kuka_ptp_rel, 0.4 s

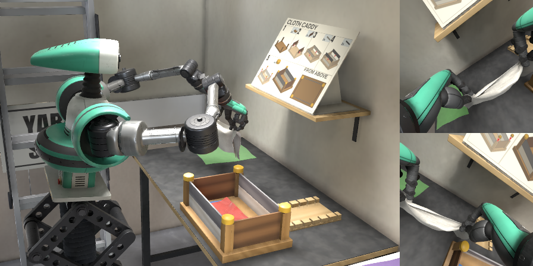R joints 104 36 -80 100 -113 82 -113, 561 -55 1076, 0 12 -99, 100 -1 0, 0, tips 12 54 117, 22 41 122, 5 62 122, -10 43 56, -22 42 51. L joints 101 44 -76 103 68 -81 59, 561 111 1077, -1 -11 -99, -100 1 1, 0, tips 12 -39 125, 24 -49 125, 6 -56 124, -10 -44 55, -22 -42 50. Torso joints 242. Base. Camera -215 -1569 1660, 37 87 -34, 92 -38 2

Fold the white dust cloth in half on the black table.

R: PTP_REL {A1 -0.48, A2 9.34, A3 1.46, A4 8.47, A5 2.56, A6 0.61, A7 -1.41}
L: PTP_REL {A1 0.90, A2 -4.12, A3 -0.49, A4 3.79, A5 -0.76, A6 -3.16, A7 7.57}
SET_torso({t1 1.9})
